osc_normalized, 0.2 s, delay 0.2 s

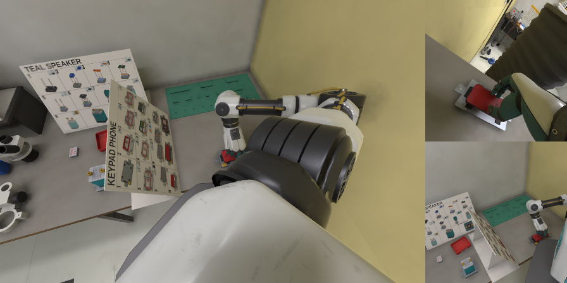R 161 -364 48, -1 -2 -100, -82 57 0, 24, tips 15 27 125, 23 66 126, 6 67 126, -10 40 66, -21 39 60. Base. Head -50 60. Camera 32 -56 684, 32 -38 -87, -76 -64 0

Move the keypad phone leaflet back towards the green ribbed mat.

[0.050, 0.007, 0.050, 0.010, -0.012, -0.070, 0.53, 0.000, 0.000, 0.000, 0.000, 0.000, 0.000, 0.000, 0.000, 0.000, 0.000, 0.000, 0.000, 0.000, 0.000, 0.000, 0.000, 0.000, 0.000, 0.000, 0.000]
